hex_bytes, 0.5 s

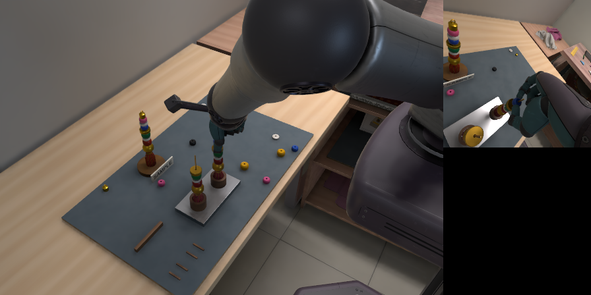R -11 601 651, -7 100 0, 7 0 100, 5, tips 18 32 106, 18 61 108, 6 45 63, -10 43 55, -22 42 51. Base. Camera 1512, 0 68 73, 100 1 0

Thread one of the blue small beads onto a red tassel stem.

7FB7FB83F7F581C801DD87FA77082D7EF89C81B800800800800800800800800800800800800
